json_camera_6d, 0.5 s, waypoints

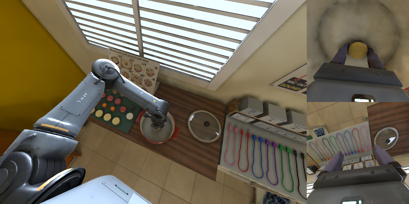R 552 225 291, 0 44 90, -88 -43 21, 94. L 27 178 747, 0 44 90, 63 -70 35, 60. Base. Head 29 64. Camera 1556, 0 -44 -90
{"right": {"position": [0.552, 0.225, 0.291], "rotation": [-0.479, 0.790, -0.384, -0.878, -0.430, 0.209], "gripper": 0.094}, "left": {"position": [0.027, 0.178, 0.747], "rotation": [-0.779, -0.564, 0.273, 0.627, -0.699, 0.345], "gripper": 0.060}, "base": [0.000, 0.000, 0.000], "head": [0.499, 1.117]}

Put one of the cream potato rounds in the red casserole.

{"right": {"position": [0.552, 0.225, 0.291], "rotation": [-0.479, 0.789, -0.384, -0.878, -0.431, 0.209], "gripper": 0.094}, "left": {"position": [0.027, 0.161, 0.711], "rotation": [-0.780, -0.563, 0.274, 0.626, -0.700, 0.345], "gripper": 0.060}, "base": [0.000, 0.000, 0.000], "head": [0.499, 1.117]}
